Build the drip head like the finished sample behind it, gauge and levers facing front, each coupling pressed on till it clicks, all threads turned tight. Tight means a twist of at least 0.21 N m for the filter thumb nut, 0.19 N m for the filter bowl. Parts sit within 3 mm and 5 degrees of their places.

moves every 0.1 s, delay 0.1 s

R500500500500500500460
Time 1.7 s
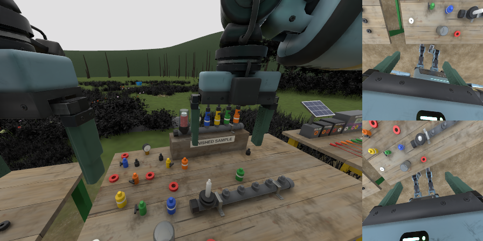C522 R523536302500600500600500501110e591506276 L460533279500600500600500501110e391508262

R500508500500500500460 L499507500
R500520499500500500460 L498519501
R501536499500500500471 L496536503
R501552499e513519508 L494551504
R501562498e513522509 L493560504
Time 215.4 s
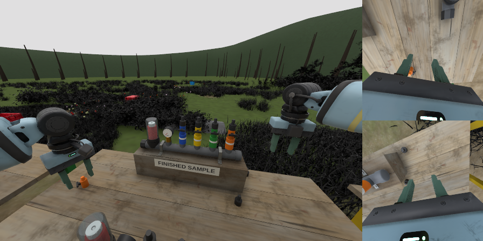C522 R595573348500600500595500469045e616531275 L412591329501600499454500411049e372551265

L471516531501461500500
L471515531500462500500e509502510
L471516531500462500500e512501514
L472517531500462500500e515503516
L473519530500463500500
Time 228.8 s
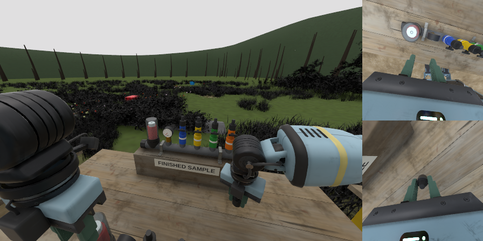C522 R546603319509599511578500437026e610534282 L456572282500600500598500482038e382537273

R469468460500498500500
R469468460500498500500
R468468460499497501500
R468470459499497500500e476475500
R468474459499497500500e472473499
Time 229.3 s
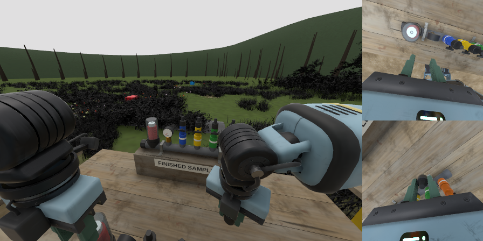C522 R529585297508599511581500441026e602522281 L456572282500600500598500482038e382537273

R469481461
R477495471500498501500
R487507483
R494508493
R498503498499500500500
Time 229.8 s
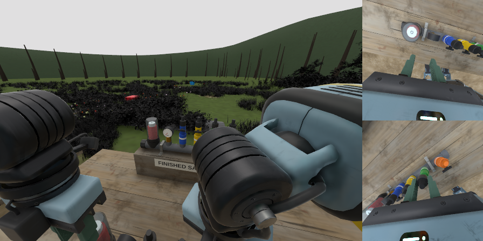C522 R518581281508599512583500444026e589513282 L456572282500600500598500482038e383537273

R500501500
hold
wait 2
R502503499
R503506497
R502510498
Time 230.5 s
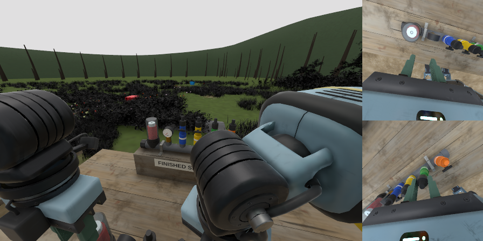C522 R518582281508599511583500444026e589513283 L456572282500600500598500482038e383537273

R501513499
R500514500
R500514500
R500515500e497503503
R500515500
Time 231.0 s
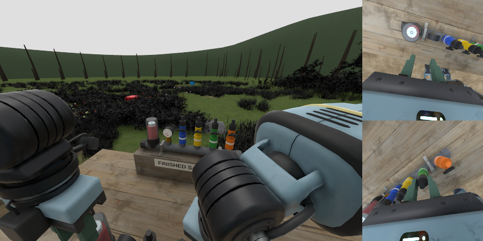C522 R518588280508599511583500444026e589516284 L456572282500600500598500482038e383537273

R501516500
R501516500
hold
hold
R501507500
R501499500
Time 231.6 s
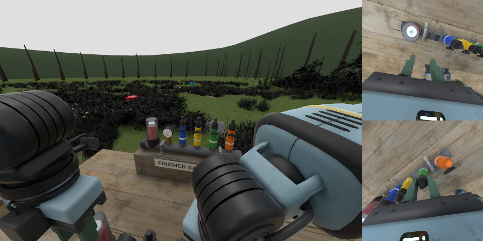C522 R518589281508599513583501444026e588516285 L456572282500600500598500482038e382537273

R501498500
hold
R500497500
hold
R500497500500500500512
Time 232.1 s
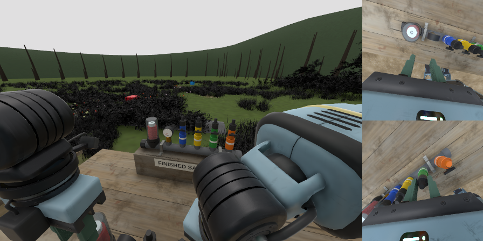C522 R518588280507599512583500444026e589516284 L456572282500600500598500482038e383537273

hold
hold
R500500500499500499500
R501499500
R503490501500503500500
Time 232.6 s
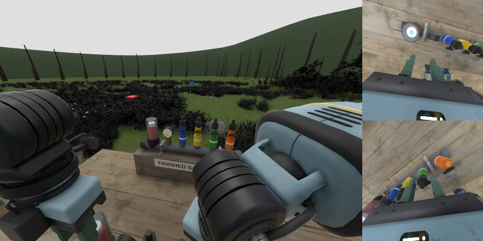C522 R518588280508599511583500444038e589516284 L456572282500600500598500482038e383537273

R506481503500507500500
R516481508500519499500e516501495
R526487514501530499500e522505493
R532494517501536499500e524502489
R533498517501538498500
